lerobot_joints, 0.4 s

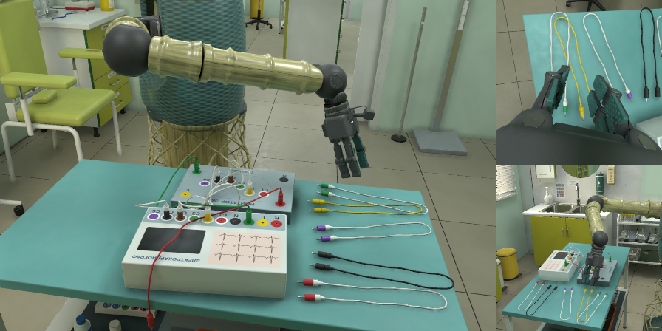R joints 100 5 79 95 80 63 52, 708 302 120, 31 27 -91, 68 -74 1, 44. Torso joints 586. Camera 1601 -225 664, -85 23 -48, 25 97 2
{"j1.pos": 99.9, "j2.pos": 5.0, "j3.pos": 78.8, "j4.pos": 94.9, "j5.pos": 79.6, "j6.pos": 63.2, "j7.pos": 51.9, "grip.pos": 39, "t1.pos": 585.7}

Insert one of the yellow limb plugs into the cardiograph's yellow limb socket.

{"j1.pos": 97.4, "j2.pos": 5.2, "j3.pos": 78.9, "j4.pos": 86.6, "j5.pos": 95.6, "j6.pos": 72.5, "j7.pos": 16.3, "grip.pos": 39, "t1.pos": 585.6}
